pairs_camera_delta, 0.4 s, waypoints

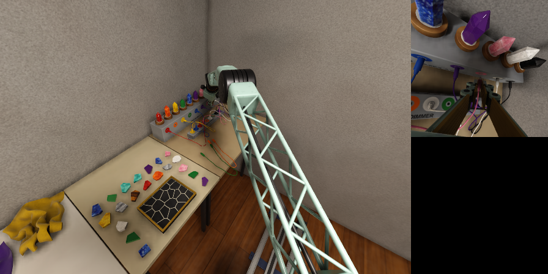R 48 -281 1381, 0 25 97, 51 -83 22, 11. Base. Head -2 40. Camera 775, 0 -77 -64

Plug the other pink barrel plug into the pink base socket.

position x=-8 y=-4 z=+4 rotation rx=+0.0 ry=+0.4 rz=+0.3 grip=-11 | base forward=+0 left=+0 turn_left=+0.0
